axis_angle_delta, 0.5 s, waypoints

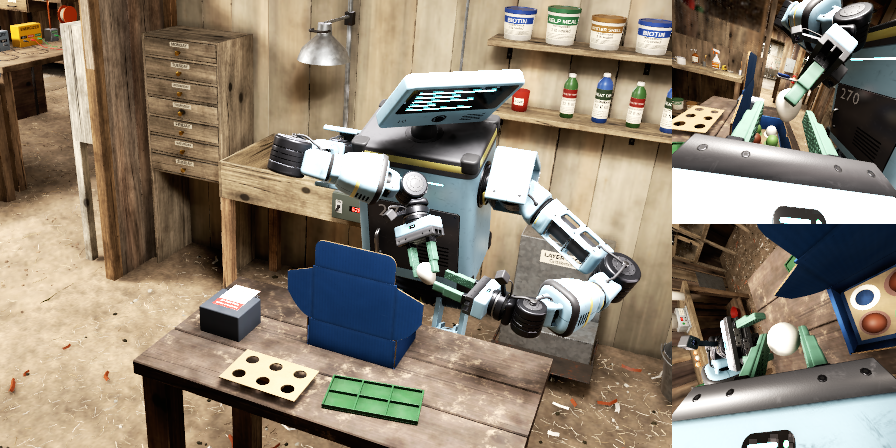R 365 124 242, 52 42 -75, -13 -83 -55, 41. L 382 175 234, -13 -98 12, -99 13 3, 55. Base. Camera 1866 527 1032, -84 -36 -40, -41 91 4

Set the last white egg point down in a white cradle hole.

right position: 2.3 -5.8 -8.2; rotation: -0.97 0.07 0.25 23.2; gripper: 3.8
left position: 2.4 0.6 0.6; rotation: 0.76 0.20 0.62 34.9
base: 0.0 0.0 0.0
